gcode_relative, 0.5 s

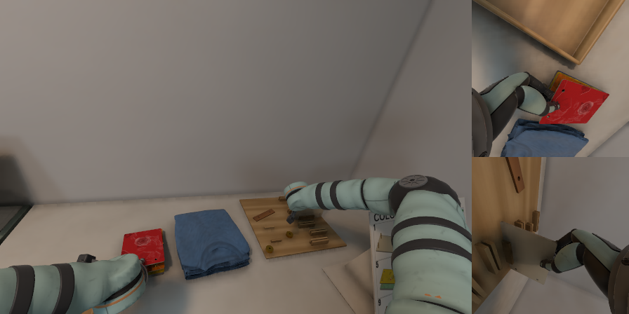R 475 -729 104, -28 -78 -56, 94 -35 3, 3, tips 13 31 105, 18 46 106, 3 47 105. L 573 -158 45, 78 -55 -30, 25 -17 95, 0, tips 13 -33 104, 18 -42 105, 4 -42 105. Base. Head -40 15. Camera 195 -64 546, 66 -62 -43, -63 -77 15

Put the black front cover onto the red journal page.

T1 G91 G1 X-0.3 Y-0.1 Z-1.6 A0.0 B0.0 C0.0 S0.0
T1 M100 (thumb) 1.8 16.4 -7.3
T1 M100 (index) -0.7 -12.3 -4.9
T1 M100 (middle) 0.9 -4.5 -2.5
T2 G91 G1 X0.0 Y1.7 Z-9.9 A2.6 B6.0 C0.0 S0.0
